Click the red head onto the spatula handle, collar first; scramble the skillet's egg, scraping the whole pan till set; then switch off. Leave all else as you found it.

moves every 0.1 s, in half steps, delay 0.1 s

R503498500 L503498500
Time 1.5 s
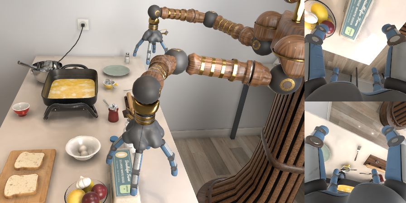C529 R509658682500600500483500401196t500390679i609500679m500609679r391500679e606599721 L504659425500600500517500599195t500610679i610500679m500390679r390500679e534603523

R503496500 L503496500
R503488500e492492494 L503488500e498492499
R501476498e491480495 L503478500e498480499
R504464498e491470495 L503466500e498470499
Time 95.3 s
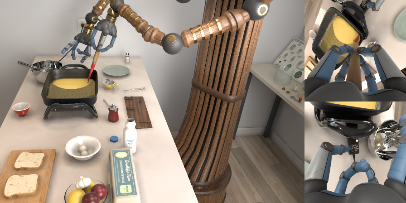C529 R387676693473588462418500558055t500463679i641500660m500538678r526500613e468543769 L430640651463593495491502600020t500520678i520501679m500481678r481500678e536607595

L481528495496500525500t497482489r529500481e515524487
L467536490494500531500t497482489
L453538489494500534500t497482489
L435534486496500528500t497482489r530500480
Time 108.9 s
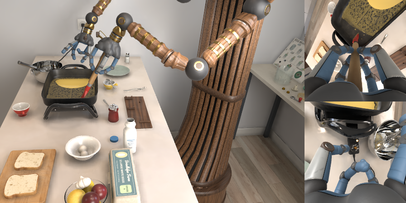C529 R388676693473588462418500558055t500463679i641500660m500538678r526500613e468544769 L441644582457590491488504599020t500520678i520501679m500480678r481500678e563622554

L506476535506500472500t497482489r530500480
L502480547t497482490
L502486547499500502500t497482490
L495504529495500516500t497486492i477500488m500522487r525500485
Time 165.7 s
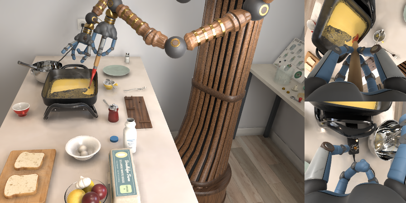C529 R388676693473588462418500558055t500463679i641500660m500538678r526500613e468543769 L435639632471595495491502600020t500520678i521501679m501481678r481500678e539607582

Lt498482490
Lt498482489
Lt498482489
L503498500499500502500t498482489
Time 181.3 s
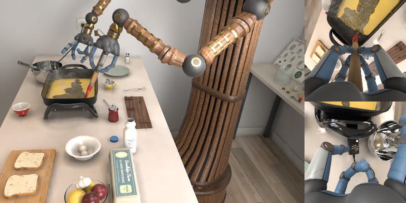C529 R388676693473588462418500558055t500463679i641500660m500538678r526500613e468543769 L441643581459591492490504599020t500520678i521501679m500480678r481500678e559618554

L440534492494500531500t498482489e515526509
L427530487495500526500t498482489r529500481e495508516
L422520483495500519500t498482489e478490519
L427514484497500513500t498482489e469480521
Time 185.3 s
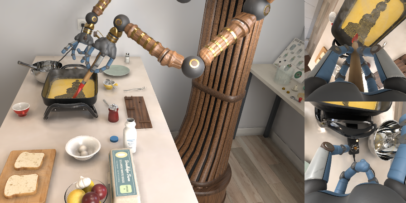C529 R388676693473588462418500558055t500463679i641500660m500538678r526500613e468544769 L431648590447584490490505599020t500520678i521501679m501480678r481500678e559622558

L409520483497502518500t498482490e469478521
L420512486499502514500t498482489e464470520
L439506504499500512500t498482489e465472526
L461502525t498482489
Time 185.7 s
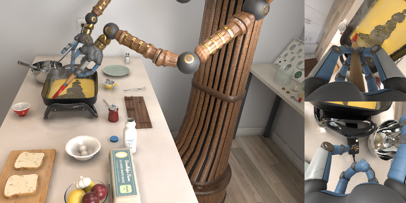C529 R387676693473588462418500558055t500463679i641500660m500538678r526500613e468544769 L411652587437577489489506599020t500520678i521501679m500481678r481500678e554619563

L489500544t498482489
L515492549500500500500t498482489
L548490537501500496500t498484491i474500484m500524485r526500484
L573486523502502491500t498488493i479500488m500519489r520500488
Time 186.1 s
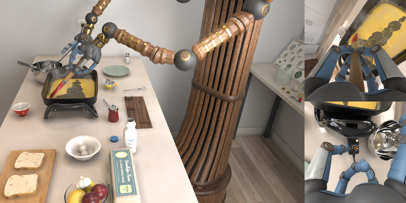C529 R387676693473588462418500558055t500463679i641500660m500538678r526500613e468544769 L410652596437577488489506599020t500520678i521501679m500481678r481500678e551617568

L591482517504500485500t498486492i477499486m500522487r524500485e521514479
L598474517505500481500t498484490i474499484m500524485r527500483
L589468515506500472500t498482489i471499482m500527483r529500481
L573464513507500465500t498482489
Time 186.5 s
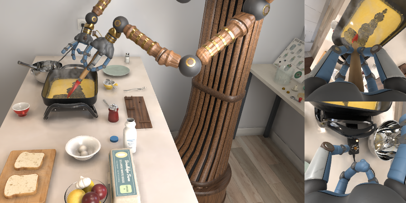C529 R388676693473588462418500558055t500463679i641500660m500538678r526500613e468544769 L429648600446583491490505599020t500521678i521501679m500481678r481500678e557623564

L551464509506500459500t498482489
L534468508506500459500t498482489
L513472520507500465500t498482489
L496480535505500474500t498482489e445438539
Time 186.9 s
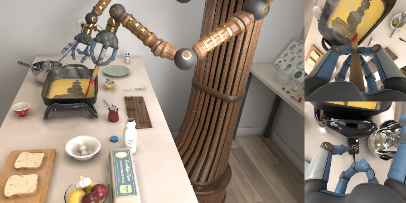C529 R387676693473588462418500558055t500463679i641500660m500538678r526500613e468544769 L439641603470595495491503600020t500521678i520501679m500481678r481500678e550615565

L496486545500500493500t498482489e467468530
L501492544497500513500t498482489e496506515
L496510525495500526500t498484491i474500485m500524486r526500484
L483526502494500534500t498483490i473500483m500525484r527500482
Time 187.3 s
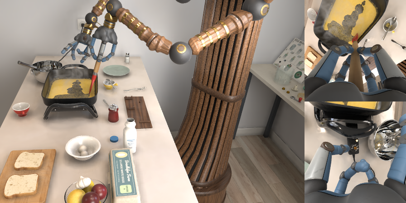C529 R387676693473588462418500558055t500463679i641500660m500538678r526500613e468544769 L438640612471595495491503600020t500521678i521501679m500481678r481500678e545610570

L463538492495500536500t498482489i471500482m500527483r529500480
L444540487494500538500t498482489
L424536484493500532500t498482490r528500482e507514508
L411530482496502525500t498482489e485492516
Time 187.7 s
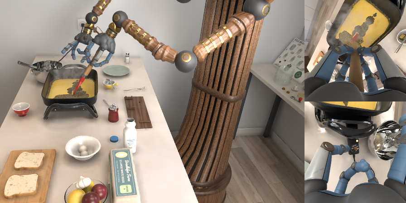C529 R388676693473588462418500558055t500463679i641500660m500538678r526500613e468544769 L427648610447584490490505599020t500521678i521501679m500481678r481500678e552619569

L411518482497502518500t498482489e475478523
L421514485497500513500t498482489e468472528
L439506504500500510500t498482489r529500481e467470533
L461502525500500507500t498482489e471476538
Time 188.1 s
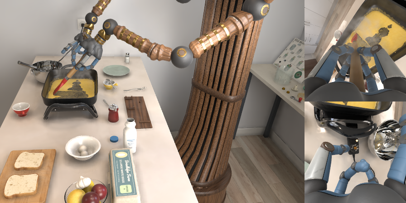C529 R387676693473588462418500558055t500463679i641500660m500538678r526500613e468544769 L407652607438577488489506599020t500521678i520501679m500481678r481500678e547616573

L488498541t498482489e479486534
L516494548500500500500t498482490r528500482
L548488537501500496500t498484491i474500485m500524486r526500484
L573486523502502491500t498488493i480500489m500518490r521500488
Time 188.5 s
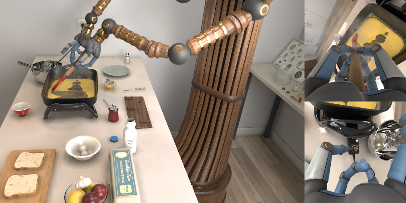C529 R387676693473588462418500558055t500463679i641500660m500538678r526500613e468543769 L406652616437577488489506599020t500521678i521501679m500481678r481500678e544614578

L589480515504502485500t498486492i477500487m500521488r524500485e519518479
L596476516505500481500t498483491i474499485m500524486r527500483e512508481
L589468515506500472500t498481489i471499482m500526483r529500480e495488494
L575464514507500465500t498482489r529500481e474466508
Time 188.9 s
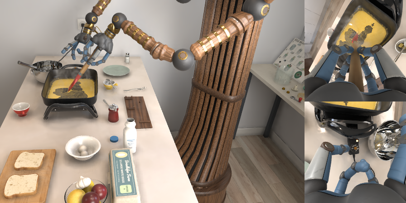C529 R388676693473588462418500558055t500463679i641500660m500538678r526500613e468544769 L426648620446583491491505599020t500521678i521501679m500481678r481500678e549619574

L553464510506500459500t498482489
L533466510506500459500t498482489
L513472520506500466500t498482489
L496480535505500474500t498482489i471500482
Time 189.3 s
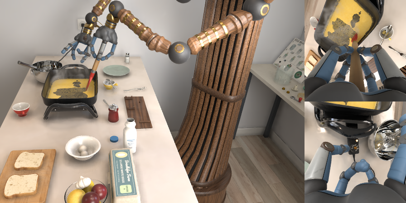C529 R387676693473588462418500558055t500463679i641500660m500538678r526500613e468544769 L436641622470595495492503600020t500521678i521501679m500481678r481500678e543611576

L494488544502498491500t498482489
L501490544497500510500t498482489m500526484
L506494528497500513500t498482489r528500482
Lt498482489
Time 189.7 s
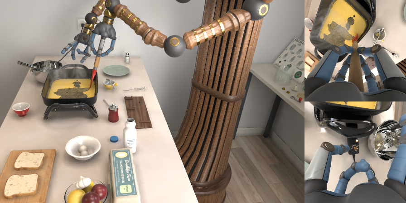C529 R387676693473588462418500558055t500463679i641500660m500538678r526500613e468543769 L435640632473596495492503600020t500521678i521501679m500481678r481500678e538606583

Lt498482490
Lt498482490
Lt498482489
Lt498482489r529500481
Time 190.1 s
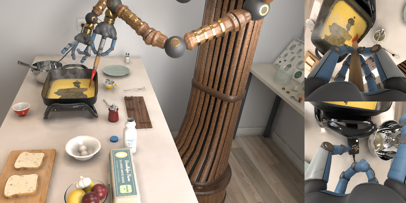C529 R387676693473588462418500558055t500463679i641500660m500538678r526500613e468543769 L434639631472596495491502600020t500521678i521501679m500481678r481500678e539607583

L504498501t498482489
L497510498497502513500t498482489r528500482
L484526495494502528500t498482489e523532483
L468538493493502535500t498482489e525538484
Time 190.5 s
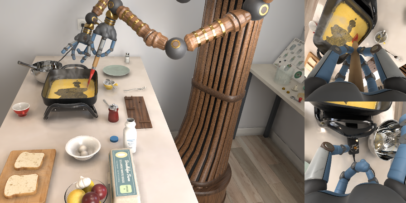C529 R387676693473588462418500558055t500463679i641500660m500538678r526500613e468543769 L433641631465594494492503600020t500521678i521501679m501481678r481500678e540609582

L449540488494502538500t498482489r529500481e522534491
L428538485496500532500t498482489
L411530482496500525500t498482489
L411522482497500518500t498482489
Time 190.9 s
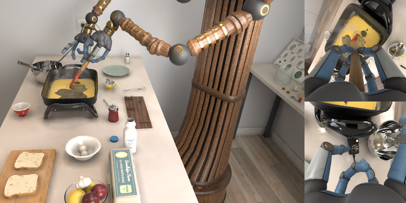C529 R388676693473588462418500558055t500463679i641500660m500538678r526500613e468544769 L418649629444582490491505599020t500521678i521501679m500481678r481500678e544615580

L418514485497500513500t498482489
L438506502497500510500t498482489e471464538
L459504524500500507500t498482489e473468542
L487498540t498482489e481480541
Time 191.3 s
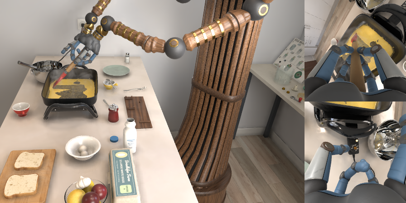C529 R387676693473588462418500558055t500463679i641500660m500538678r526500613e468544769 L401652628437577488490507599020t500521678i520501679m500481678r481500678e539610587

L515494547501502498500t498482489r528500482e490492530
L544490539501502496500t498482489e502506507
L570486524502500491500t498482489
L589482515503500487500t498482489
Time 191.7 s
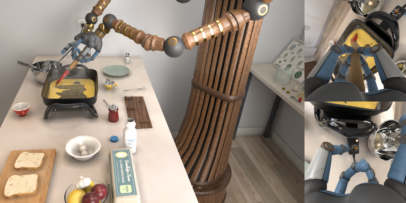C529 R387676693473588462418500558055t500463679i641500660m500538678r526500613e468543769 L406651637438578489491507599020t500521678i520501679m500481678r481500678e538609591

L598476517505500481500t498482489
L591470517505500474500t498482489e498494493
L576464516507500465500t498482489e480468507
L555462510508498460500t498482489e467450520
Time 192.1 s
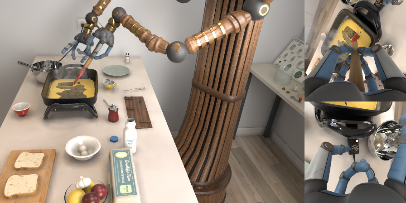C529 R388676693473588462418500558055t500463679i641500660m500538678r526500613e468543769 L426646640451587492492505600020t500521678i520501679m500481678r481500678e542614586

L537466508508500460500t498482489
L515474519504500468500t498482489r529500481
L500482533503500480500t498482489
L494490544501500496500t498482489
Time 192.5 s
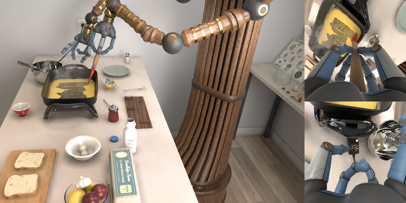C529 R387676693473588462418500558055t500463679i641500660m500538678r526500613e468544769 L432641644474596496493502600020t500521678i520501679m500481678r481500678e536605591

L494494544497500513500t498482489
L491508525495500524500t498482489
L482524504495500529500t498482489
L467534490496500532500t498482489
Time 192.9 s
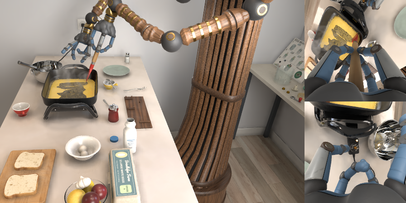C529 R388676693473588462418500558055t500463679i641500660m500538678r526500613e468543769 L428642651464593494492504600020t500521678i521501679m500481678r481500678e535604596

L453536489494500534500t498482489e515526491
L437534487495500529500t498482489e502506504
L424526484496500522500t498482489
L424518484497500518500t498482489
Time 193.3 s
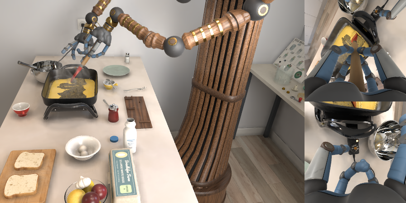C529 R388676693473588462418500558055t500463679i641500660m500538678r526500613e468543768 L415649648445583490491505599020t500521678i520501679m500481678r481500678e538610594

L433514486497500513500t498482489
L450506487498502509500t498482489
L470500490501502506500t498482489
L496498495t498482490r528500482
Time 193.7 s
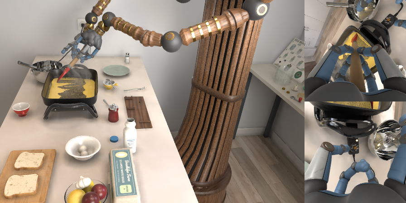C529 R387676693473588462418500558055t500463679i641500660m500538678r526500613e468543769 L401651646438578489491507599020t500521678i520501679m500481678r481500678e535606600

L514502501501500498500t498482490
L538498506501500496500t498482489
L561490512502500491500t498481489e511516479
L579482515503500487500t498481489r529500481e510514477
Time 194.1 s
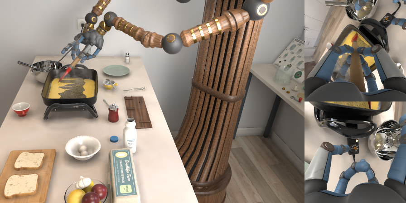C529 R387677693473588462418500558055t500463679i641500660m500538678r526500613e468544768 L406651647440579490491506599020t500521678i520501679m500481678r481500678e536608598

L587474514502500484500t498481489e508510483
L582472515505500476500t498481489e498494496
L567468511506500469500t498481489e484472511
L548468509506500466500t498481489e475458523
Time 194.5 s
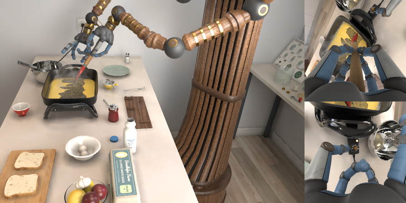C529 R388676693473588462418500558055t500463679i641500660m500538678r526500613e468543769 L423646650451587492492504600020t500521678i520501679m500481678r481500678e539611592

L535470507506500466500t498481489e470450530
L526474489504498468500t498481489m500525485
L519476469505500474500t498481489
L517482458t498482489
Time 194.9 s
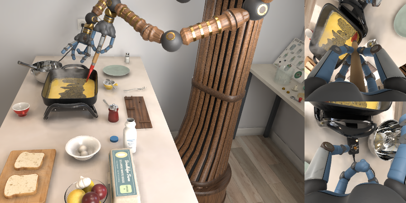C529 R387676693473588462418500558055t500463679i641500660m500538678r526500613e468544769 L430641649471596495492503600020t500521678i520501679m500481678r481500678e535604595

L520486455500500500500t498482489
L515492471498500506500t498482489
L507494490t498482489
Lt498482489
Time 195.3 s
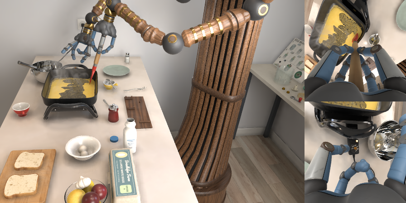C529 R388676693473588462418500558055t500463679i641500660m500538678r526500613e468543768 L433639641472596496493502600020t500521678i521501679m500481678r481500678e536605590

Lt498482489
Lt498482489
L504496498t498482489
L504496495t498482489
